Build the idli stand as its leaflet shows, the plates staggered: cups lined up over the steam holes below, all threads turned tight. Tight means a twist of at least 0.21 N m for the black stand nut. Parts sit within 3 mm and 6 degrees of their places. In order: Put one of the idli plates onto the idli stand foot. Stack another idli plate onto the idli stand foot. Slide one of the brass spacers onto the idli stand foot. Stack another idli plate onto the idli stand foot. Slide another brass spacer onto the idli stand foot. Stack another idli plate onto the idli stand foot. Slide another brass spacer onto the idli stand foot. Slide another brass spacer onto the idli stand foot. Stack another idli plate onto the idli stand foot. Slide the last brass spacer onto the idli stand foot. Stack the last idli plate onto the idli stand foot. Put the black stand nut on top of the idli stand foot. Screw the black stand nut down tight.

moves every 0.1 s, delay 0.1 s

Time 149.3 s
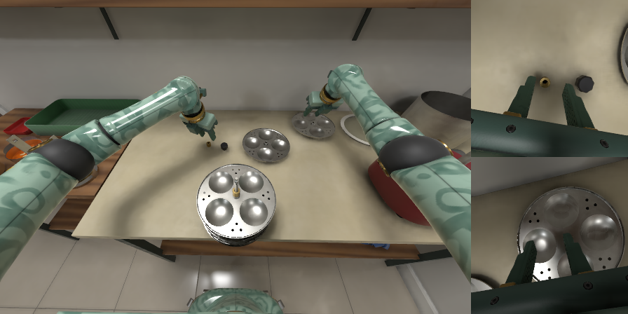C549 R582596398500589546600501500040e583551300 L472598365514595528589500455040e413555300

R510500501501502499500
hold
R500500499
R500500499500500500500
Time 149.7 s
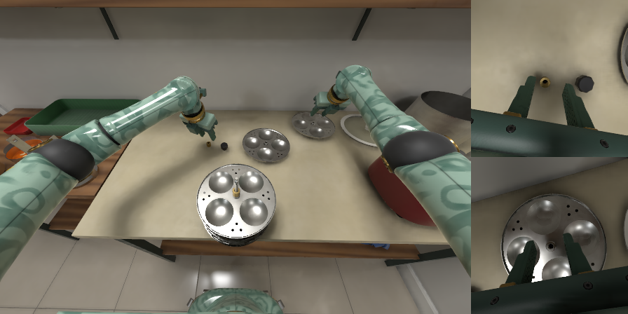C549 R588596398501588547600500497040e583550300 L472598365514595528589500455040e413555300

hold
hold
hold
hold
R499508500 L499509500
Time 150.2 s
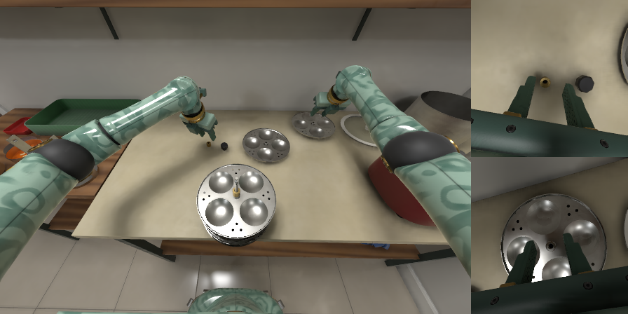C549 R588597398501588547600500497040e583550300 L472598365514595527589500455040e413555300

R498517500 L498518501
R498520500 L498521502
R498516500 L499517501
R499513500 L500513500
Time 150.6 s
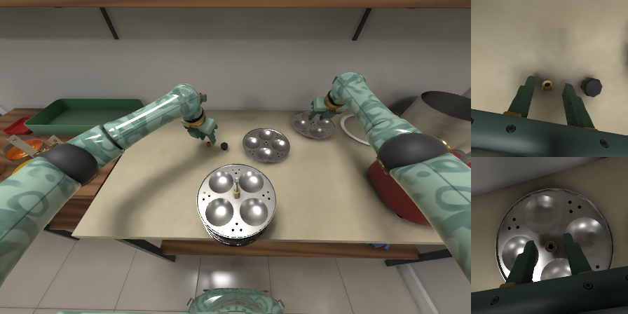C549 R587602398502588547600500497040e582551300 L472605366514595527589499455040e414558299

R499510499 L500511499
R500506499 L499507499
hold
L500499500
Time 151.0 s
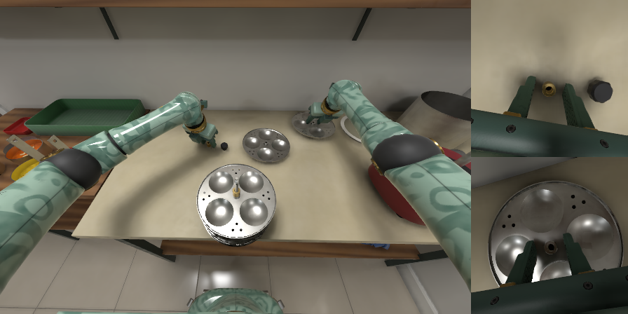C549 R587607398502588547600500497039e580552301 L471610366514595527589500455040e414560298

hold
hold
R500500500500500500461 L500499499500500500460
hold
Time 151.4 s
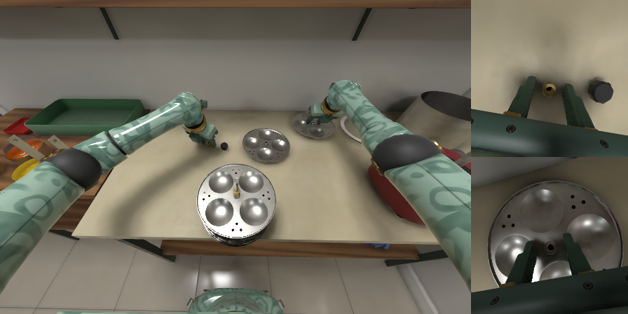C549 R587607399502588547600500497039e580552301 L471610366514595527589500455038e414560298

L500500500
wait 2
L500499499
R500498500 L500497499
R500491499 L500490500
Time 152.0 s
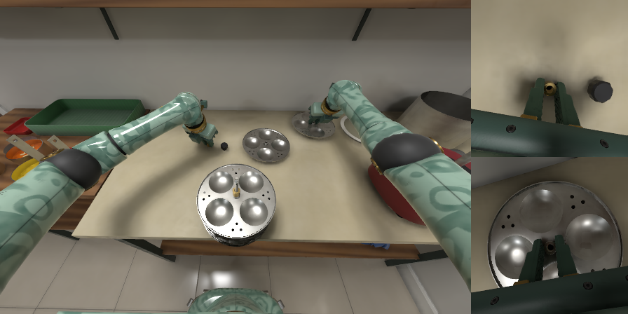C549 R587607399502588547600500497018e579552301 L471609366514595527589500455016e414560298

R500481499 L500482500
R500473499 L500474499
R500471499 L500473499
R499481499 L500482500
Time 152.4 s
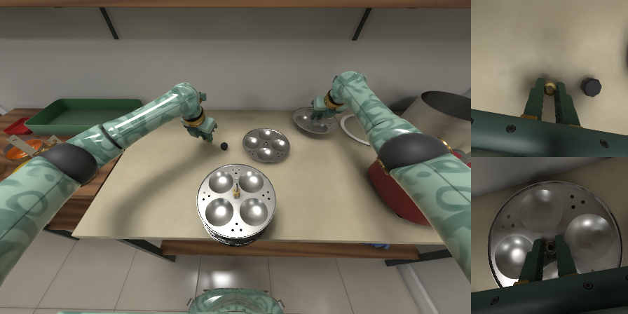C549 R587599399502588547600500497018e582551300 L471601366514595528589500455016e413557299

R500493500
L500499499
hold
R498497498500499500500
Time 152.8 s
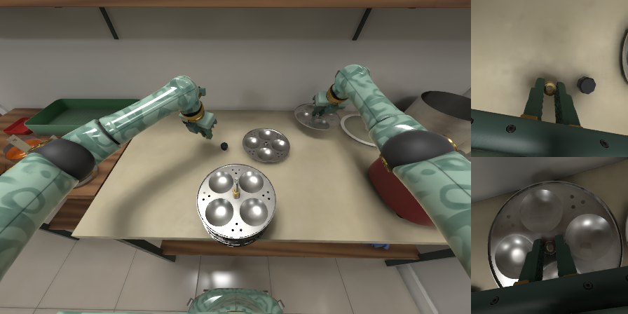C549 R587596399502588547600500497018e583549300 L471598366514595527589500455016e413555300

R491492493500496500500
R483486487500493500500
R472479479500488500500
R463473473500484500500
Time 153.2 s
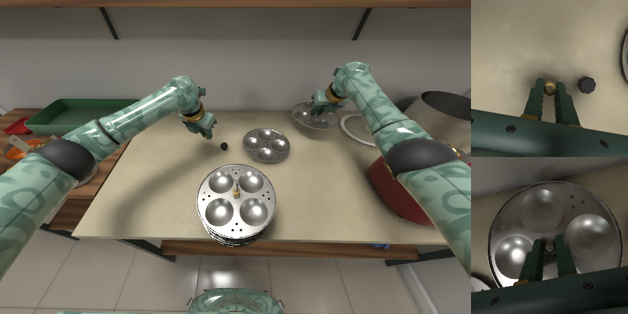C549 R582592395498588547600500504018e586553298 L471598366514595527589499455016e413555300

R459470470500482500500
R459470470499482501500
R459471469499482501500
R458470468499482500500
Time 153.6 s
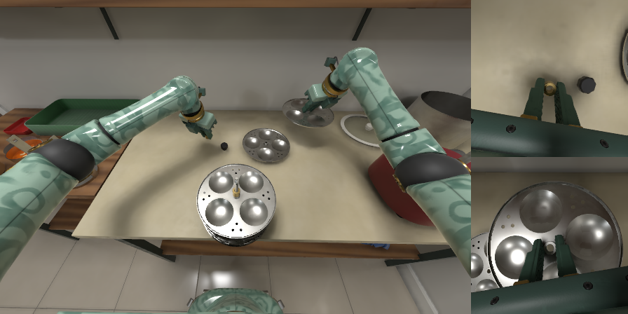C549 R567582385488588546597500526018e592558294 L471598366514595527589499455016e413555300

R459472465499482500500
R460474463499482500500
R462477461500482500500
R463478459500481500500
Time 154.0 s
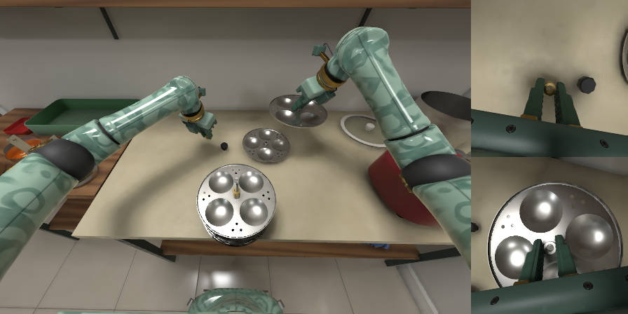C549 R548569368476588540585499553018e594557293 L471598366514595527589499455016e413555300

R464480457499481500500
R464481456499482500500
R464481455499482500500
R465482455499482501500
